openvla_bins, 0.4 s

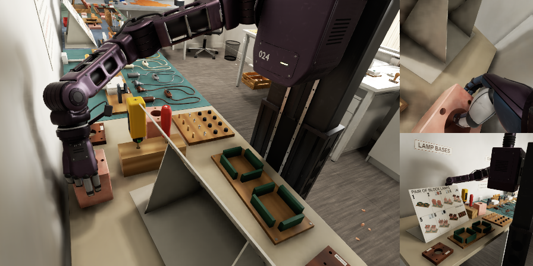R -257 110 565, -21 64 74, 40 74 -53, 43, tips 13 11 104, 20 67 105, 5 67 105, -8 34 56, -18 33 50. Base. Camera 519, 10 -81 -57

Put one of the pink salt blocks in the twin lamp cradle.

128 128 128 128 128 128 103 128 132 128 128 123 128 128 125 128 128 128 128 128 128 128 128 128 128
